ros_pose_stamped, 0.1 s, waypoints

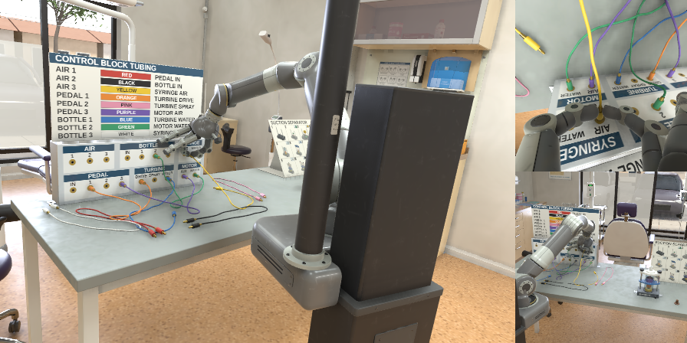R 798 145 980, 33 36 -88, -31 91 26, 5, tips 0 -16 158, 30 123 158, 0 12 161, -30 126 156. Base. Camera -573 540 1283, 87 -44 -24, -43 -90 10
pose: {position: {x: 0.7976, y: 0.1446, z: 0.9803}, orientation: {x: -0.130, y: 0.960, z: 0.160, w: 0.192}}
gripper: {position: 0.0047}
thumb: {thumb_x: 0.0000, thumb_y: -0.0160, thumb_z: 0.1583}
index: {index_x: 0.0303, index_y: 0.1233, index_z: 0.1581}
middle: {middle_x: 0.0000, middle_y: 0.0119, middle_z: 0.1611}
ring: {ring_x: -0.0303, ring_y: 0.1261, ring_z: 0.1556}
base: {forward: 0.0000, left: 0.0000, turn_left: 0.000}

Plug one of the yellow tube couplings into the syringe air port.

pose: {position: {x: 0.8070, y: 0.1480, z: 0.9813}, orientation: {x: -0.143, y: 0.957, z: 0.160, w: 0.196}}
gripper: {position: 0.0000}
thumb: {thumb_x: 0.0000, thumb_y: -0.0010, thumb_z: 0.1487}
middle: {middle_x: 0.0000, middle_y: -0.0135, middle_z: 0.1419}
ring: {ring_x: -0.0303, ring_y: 0.1258, ring_z: 0.1556}
base: {forward: -0.0005, left: 0.0000, turn_left: 0.000}
